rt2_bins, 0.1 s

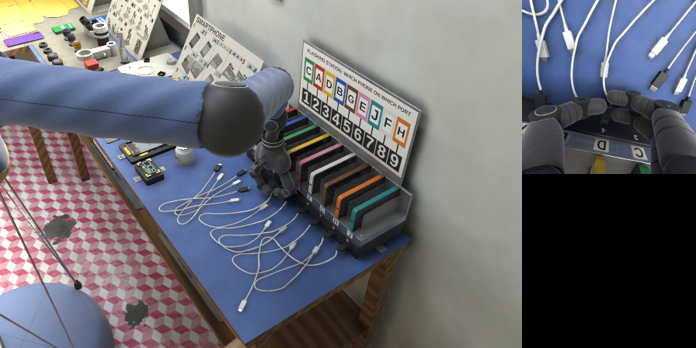R 762 -399 23, 4 -1 -100, -17 99 -1, 3, tips 0 -15 158, 15 6 159, -15 15 161. Base. Camera 107 -1206 1001, 45 60 -66, 81 -59 1

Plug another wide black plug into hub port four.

0 129 128 128 128 128 128 255 128 128 128 128 128 128 128 128 128 128 128 128
